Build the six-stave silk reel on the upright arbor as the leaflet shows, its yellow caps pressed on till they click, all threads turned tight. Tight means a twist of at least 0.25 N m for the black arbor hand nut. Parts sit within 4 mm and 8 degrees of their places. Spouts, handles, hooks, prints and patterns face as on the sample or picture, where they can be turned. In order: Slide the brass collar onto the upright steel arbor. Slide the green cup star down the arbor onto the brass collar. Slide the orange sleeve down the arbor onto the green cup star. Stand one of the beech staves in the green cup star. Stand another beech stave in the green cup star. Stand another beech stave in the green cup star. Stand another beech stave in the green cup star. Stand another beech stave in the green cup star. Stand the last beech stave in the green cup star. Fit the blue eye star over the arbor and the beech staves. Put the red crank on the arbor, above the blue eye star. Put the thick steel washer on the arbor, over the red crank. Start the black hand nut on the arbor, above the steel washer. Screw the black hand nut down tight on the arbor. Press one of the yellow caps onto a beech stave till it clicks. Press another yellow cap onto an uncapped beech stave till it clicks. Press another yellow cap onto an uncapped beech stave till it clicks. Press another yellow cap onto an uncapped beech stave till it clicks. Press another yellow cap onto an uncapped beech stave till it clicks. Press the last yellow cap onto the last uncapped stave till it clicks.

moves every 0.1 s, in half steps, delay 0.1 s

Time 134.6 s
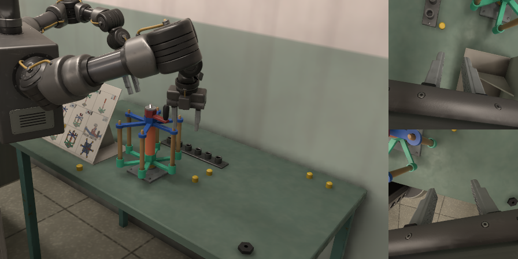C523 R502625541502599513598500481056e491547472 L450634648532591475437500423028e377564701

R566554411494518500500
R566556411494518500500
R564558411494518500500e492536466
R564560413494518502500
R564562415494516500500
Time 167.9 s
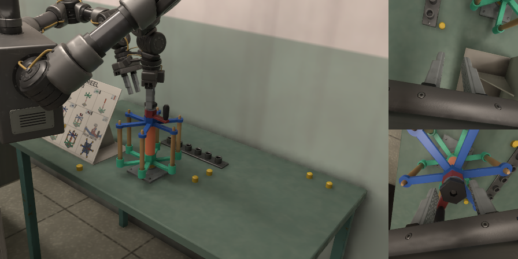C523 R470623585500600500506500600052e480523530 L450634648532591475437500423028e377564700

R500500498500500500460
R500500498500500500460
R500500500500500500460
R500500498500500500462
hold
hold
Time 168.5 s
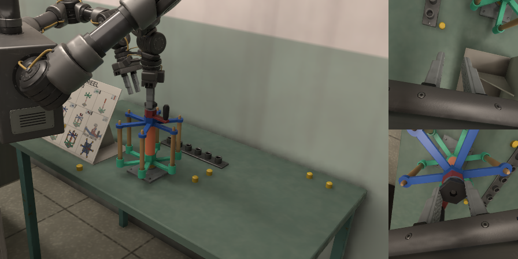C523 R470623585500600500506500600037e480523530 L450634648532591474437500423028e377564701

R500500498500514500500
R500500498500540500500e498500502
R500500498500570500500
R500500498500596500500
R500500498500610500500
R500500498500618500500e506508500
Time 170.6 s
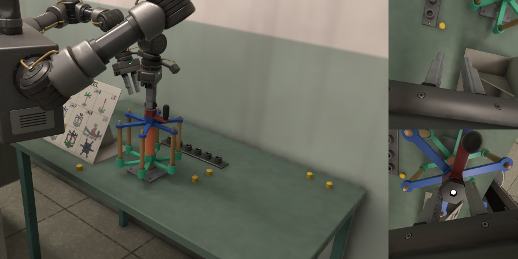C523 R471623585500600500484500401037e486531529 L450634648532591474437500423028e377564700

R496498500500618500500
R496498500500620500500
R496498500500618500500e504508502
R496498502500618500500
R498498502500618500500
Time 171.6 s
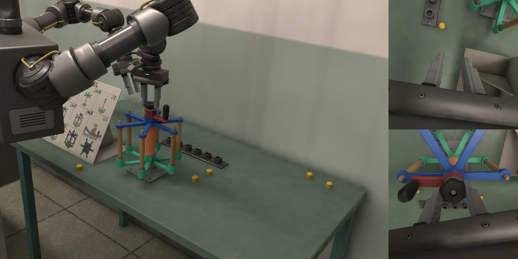C523 R470623585500600500413500550037e489536529 L450634648532591475437500423028e377564700

hold
R500498502500500500515
hold
hold
hold
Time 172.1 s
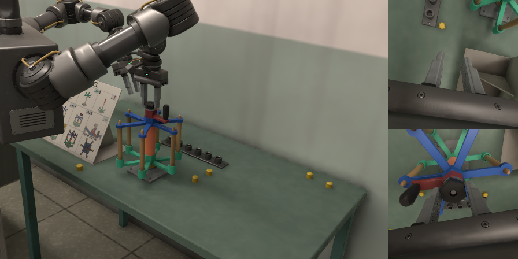C523 R470623585500600500417500555048e489536529 L450634648532591475437500423028e377564700

R500500498500496500500
R500500498500474500500
R500500498500446500500
R500500500500414500500e492490502
R500500500500396500500
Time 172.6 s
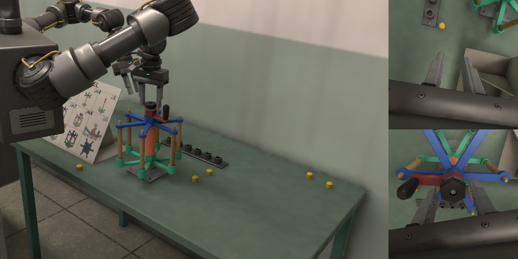C523 R470623585500600500406500535052e489536529 L450634648532591475437500423028e377564701

R498500500500384500500
R498498500500382500500e492488502
R500500500500382500500
R500500500500382500500
R500500498500382500500e494490500
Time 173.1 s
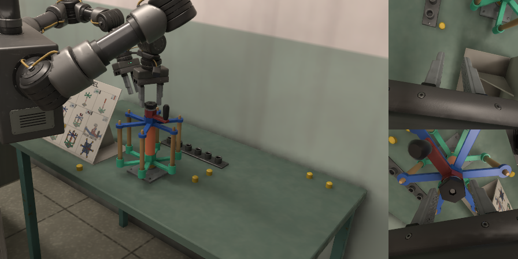C523 R470623585500600500418500443052e488533529 L450634648532591475437500423028e377564700

R500498500500382500500
R500498500500384500500
R500500500500382500500e492490502
R500500500500382500500
R500500500500382500500
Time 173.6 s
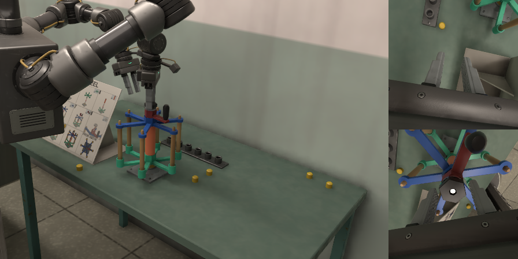C523 R470623585500600500501500400052e486531529 L450634648532591475437500423028e377564700

R500500500500382500500e492488500
R500500500500382500500
R500500500500380500500
R498500498500380500500
R500500498500382500500e490488500
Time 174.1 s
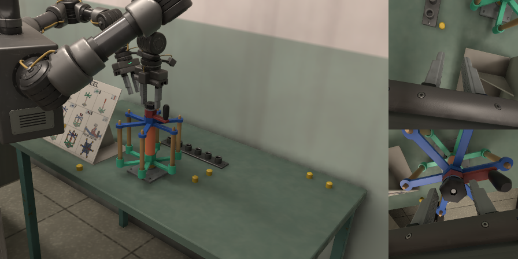C523 R470623585500600500584500446052e484529530 L450634648532591475437500423028e377564700

R500500500500384500500
R500498500500382500500
R498498500500382500500e492488500
R500500500500382500500
R500500500500382500500
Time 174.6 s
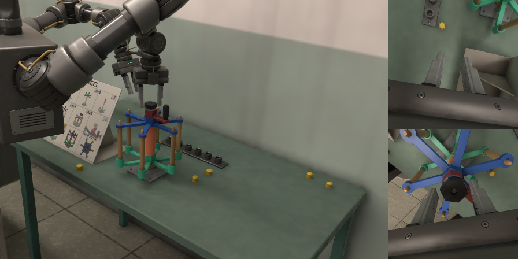C523 R470623585501600500591500540052e482526530 L450634648532591475437500423028e377564700

R500500500500382502500e490488502
R500498500500382502500
R500500500500396500500
R500500500500414500500
R500500500500446500500
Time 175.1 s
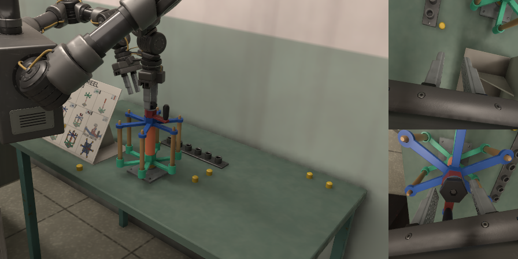C523 R470623585500600500522500597052e480524530 L450634648532591475437500423028e377564700

hold
hold
hold
R500500498500500500460
R500500498500500500460
R500500500500500500460
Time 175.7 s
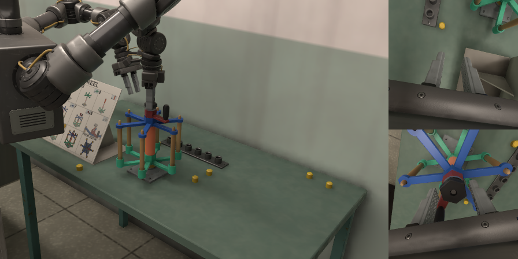C523 R470623585500600500505500600049e480523530 L450634648532591475437500423028e377564700

R500500500500500500460
R500500498500500500490
R500500498500500500490
R500500498500514500490
R500500498500542500500
R500500498500574500500e502502502
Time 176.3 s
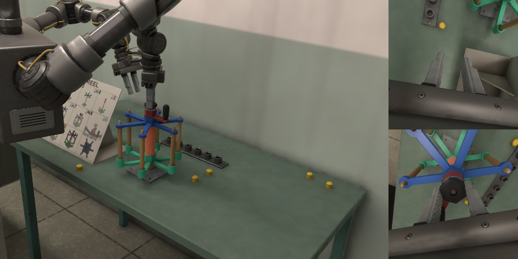C523 R470623585500600500511500599037e480523530 L450634648532591474437500423028e377564700

R500500498500602500500
R500500498500616500500
R500500498500622500500
R500500498500624500500e506510500
R498498498500624500500
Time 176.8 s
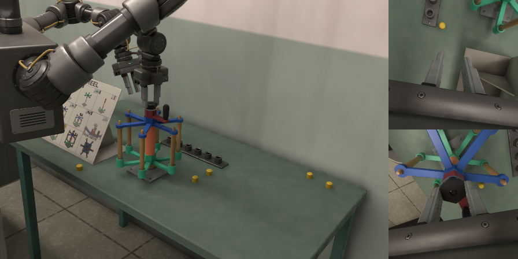C523 R470623586500600500583500556037e482525530 L450634649532591474437500423028e377564701

R498498498500624500500
R498498498500624500500
R498498498500624500500e506508500
R498498498500624500500
R498498498500622500500
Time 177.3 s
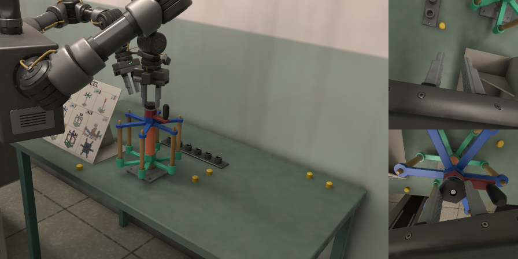C523 R471623586500600500590500457037e484528529 L450634648532591474437500423028e377564700

R498498498500624500500e506510498
R498498498500624500500
R496498498500624500500
R496498498500624500500e508510500
R496498498500624500500
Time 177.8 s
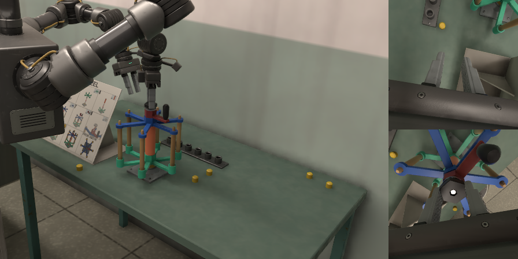C523 R471623585500600500510500401037e486531529 L450634648532591474437500423028e377564700

R496498500500624500500
R496498500500624500500e504508500
R496498500500622500500
R496498500500624500500
R498498500500624500500e506508500
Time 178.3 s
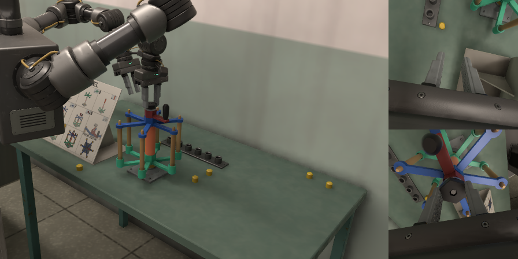C523 R471623585500600500420500440037e487533529 L450634648532591474437500423028e377564700

R498498500500624500500
R498498500500618500500
R498498500500604500500
R498498500500576500500e500502502
R498498500500544500500
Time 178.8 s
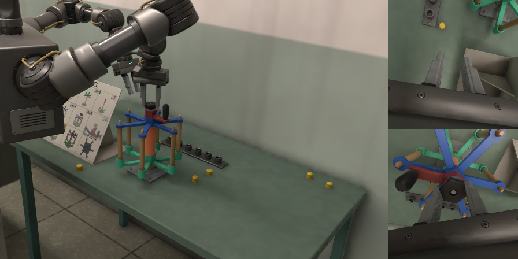C523 R470623585500600500404500527037e489536529 L450634648532591475437500423028e377564700

hold
hold
hold
R498498500500502500517 L498498500500500500513
hold
hold
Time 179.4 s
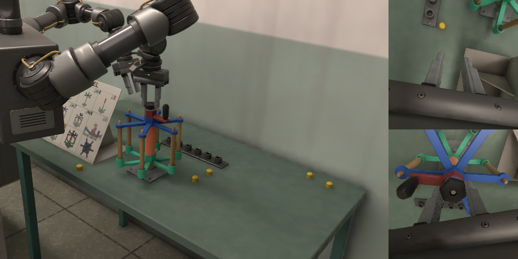C523 R470623585500600500408500538037e489535529 L450634648532591474437500423028e377564700

R500498500 L500500500
hold
hold
R500490500 L504504502500498500500
R498468500 L514514507500490502500
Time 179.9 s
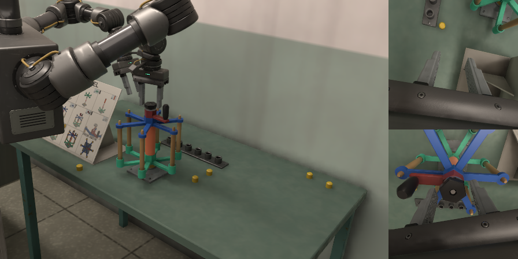C523 R470623585500600500408500539054e489535529 L450634648532591474437500423041e377564701

R504444492500498500500e477458479 L525526513502478504500
R517430475498492500500e468438456 L533536516504468506500
R532432449498484500500e473444437 L539540516506464506500
R545448426496476502500e486462421 L540544512504462506500
R556468412496470502500e486470415 L540544510504460506500
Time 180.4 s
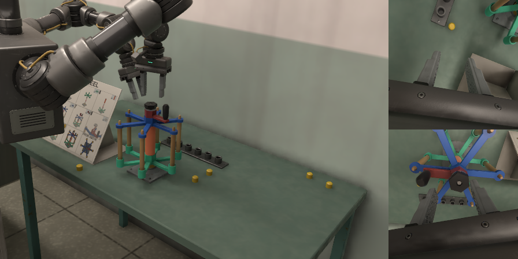C523 R473611581500600499406500534054e484526521 L456640652532593482452500412042e384566698

R560482409496468502500e486476415 L538546506504458506500
R560486409496468500500 L534546502504460506500
R558488407494468500500 L530546495502460508500
R560490405494468500500 L529546489502460508500
R562492407494468500500 L527544483502460508500
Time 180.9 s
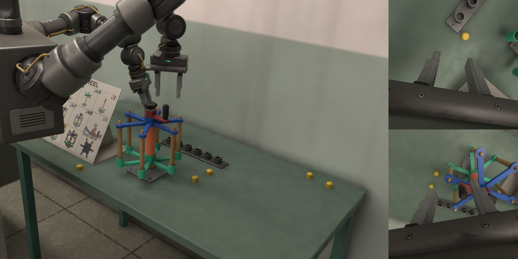C523 R487605560499600496400500509054e482522501 L464651653530595495484500401042e396572691

R562494409494468500500e491504438 L523546477502460508500
R558496413494468498500e489504443 L519546471500460508500
R547506426494474498500e494508454 L516548465500460506500
R532520447496482498500 L514550461500462506500
R519526473498490498500 L514552463500466506500
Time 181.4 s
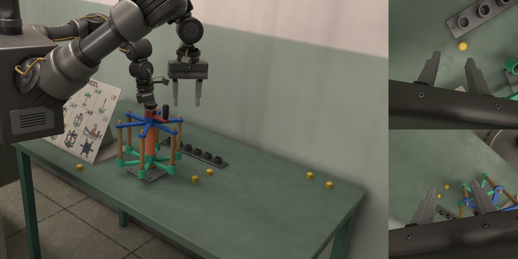C523 R501604538501600492401500483054e481524486 L470663647524597504518500402042e408578680

R508518490 L511552474498476504500
L509542486498486502500
L502524496
hold
hold
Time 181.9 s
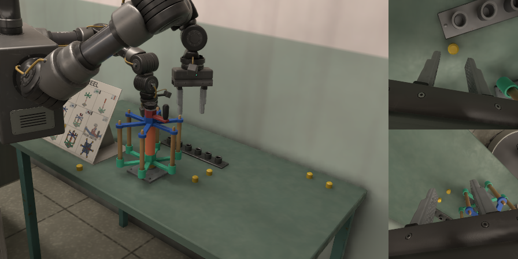C523 R504608535502600492402500479054e482526483 L472674641520598507535500406041e415586672

R500500498
hold
hold
L504518502
L508536502
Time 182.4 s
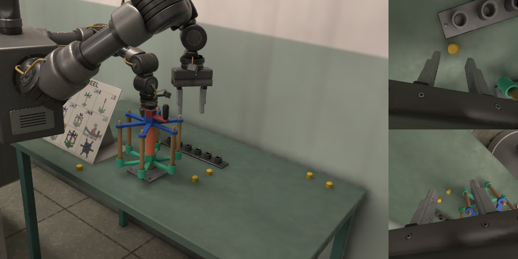C523 R503608534502600491402500479054e482526483 L472674641520598507535500406041e415586673

L510550502
L512548503
L510540502
L506530502
L502516502
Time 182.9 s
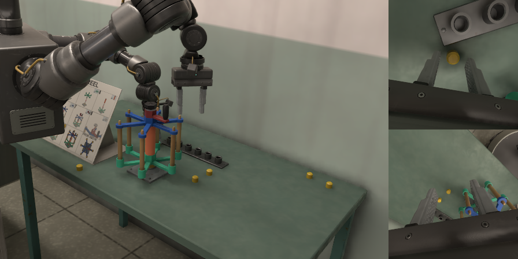C523 R504608535502600491402500479054e482526483 L475683641520598507535500406041e416593670

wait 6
L500498500
hold
hold
hold
L498500500500500500460
L498500500500500500460
L500500500500500500460
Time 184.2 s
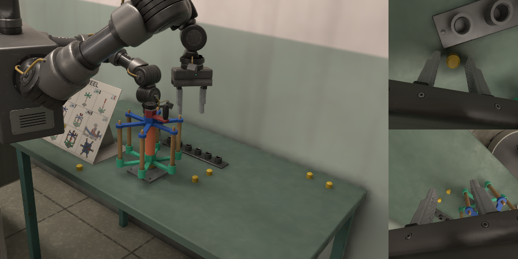C523 R503608535502600491402500479054e482526483 L475685642520598507535500406041e416594670

L500500500500500500462
hold
hold
L500496500
L500476500
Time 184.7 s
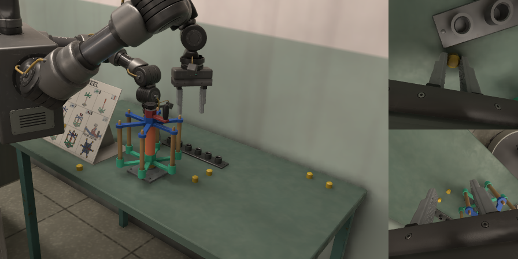C523 R503608534502600491402500479054e482526483 L475685642520598507535500406021e416594670

L500452500
L500422500
L498402498e500430508
L494390492500504502500e498408504
L491390484500506502500e496396498
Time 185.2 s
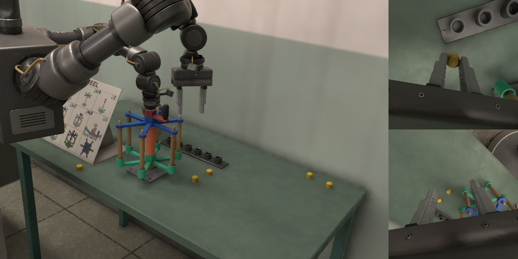C523 R503608535502600491402500479054e482526483 L475670641520598507535499406021e416585672

L483394471500508502500e494392490
L476400461500512500500e491390484
L466406448500516500500e489392477
L459416438500520502500
L453426428500522502500
